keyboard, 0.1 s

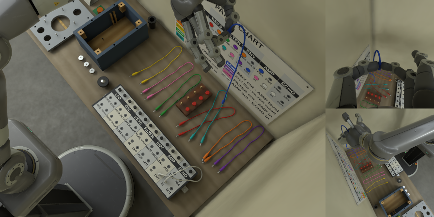R 154 583 388, 74 45 -50, -54 -3 -84, 3, tips 0 -14 157, 30 95 176, 0 12 160, -30 94 176. Base. Camera 1184, -2 95 32, 100 2 0

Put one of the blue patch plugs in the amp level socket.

> d20 f30 s11 x3
